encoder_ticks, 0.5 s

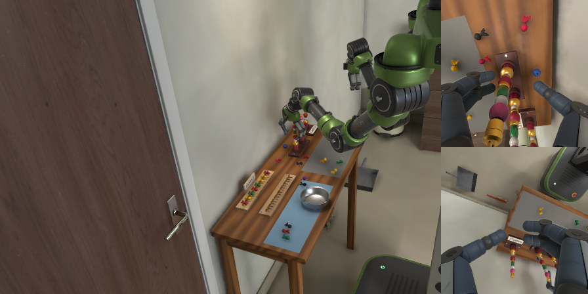R joints 34 15 128 -16 -105 -164, 422 -490 1029, 0 1 -100, -50 86 1, 25, tips 0 -21 129, 12 20 131, -12 20 130. L joints -40 38 65 -18 -67 -152, 612 -182 898, 0 0 -100, 97 -24 0, 60, tips 0 39 137, 12 -38 138, -12 -38 138. Torso joints 615. Base. Camera -116 1335 1880, 52 -68 -51, -83 -53 -15
2439,2214,3508,1862,850,180,25,0,-21,129,12,20,131,-12,20,130,1594,2475,2792,1842,1286,318,60,0,39,137,12,-38,138,-12,-38,138,615,0,0,2048

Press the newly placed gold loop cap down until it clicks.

2439,2214,3507,1862,850,180,24,0,-21,130,12,20,131,-12,20,130,1594,2466,2754,1835,1333,334,60,0,39,137,12,-38,138,-12,-38,139,615,0,0,2048
